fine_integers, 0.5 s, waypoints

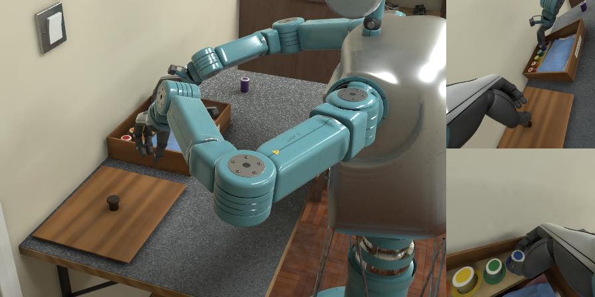R 690 -103 53, 35 36 -86, 71 -71 0, 22, tips 15 26 124, 21 63 125, 4 64 125. L 513 264 153, 10 0 -99, -85 51 -9, 18, tips 15 -31 124, 21 -64 125, 4 -64 125. Base. Camera -25 1221 845, 31 -79 -53, -93 -37 1
68952,-10345,5302,-26365,-10906,-7098,2203,1527,2640,12439,2093,6327,12542,395,6358,12540,51282,26382,15308,-15036,26527,-766,1817,1518,-3056,12405,2123,-6379,12536,402,-6369,12532,0,0,0

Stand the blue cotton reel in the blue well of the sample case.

68950,-10341,5330,-26423,-10801,-7130,2523,1526,2523,12441,2100,6555,12531,387,6587,12544,51296,26374,15392,-15037,26527,-766,1898,1534,-2983,12425,2111,-6407,12585,423,-6454,12487,0,-21,-3
